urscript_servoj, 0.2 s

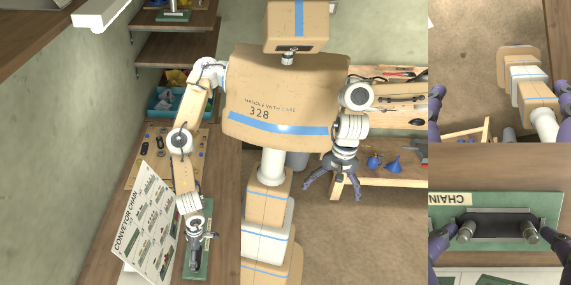R joints 61 9 -97 41 -61 -11 110, 426 -205 38, 0 0 -100, 98 19 0, 100, tips 0 -59 146, 0 58 147. L joints 126 26 -103 108 -83 32 -100, 357 202 444, 0 0 -100, 0 -100 0, 126, tips 0 75 146, 0 -74 147. Torso joints 715. Base. Camera 1092 77 1160, -74 -23 -63, -29 96 0
servoj([1.0669, 0.1525, -1.6919, 0.7164, -1.0603, -0.1863, 1.9267]) # right
rq_move(52) # right
set_thumb([0.000, -0.059, 0.146]) # right
set_index([0.000, 0.058, 0.147]) # right
servoj([2.2038, 0.4517, -1.7990, 1.8821, -1.4557, 0.5537, -1.7447]) # left
rq_move(0) # left
set_thumb([0.000, 0.075, 0.146]) # left
set_index([0.000, -0.074, 0.147]) # left
set_torso([0.715])
set_base([0.000, 0.000, 0.0000])

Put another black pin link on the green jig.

servoj([1.1013, 0.2054, -1.6797, 0.8462, -1.1064, -0.2150, 1.9958]) # right
rq_move(50) # right
set_thumb([0.000, -0.060, 0.146]) # right
set_index([0.000, 0.059, 0.147]) # right
servoj([2.2049, 0.4514, -1.7987, 1.8815, -1.4564, 0.5549, -1.7451]) # left
set_base([0.000, 0.000, 0.0001])
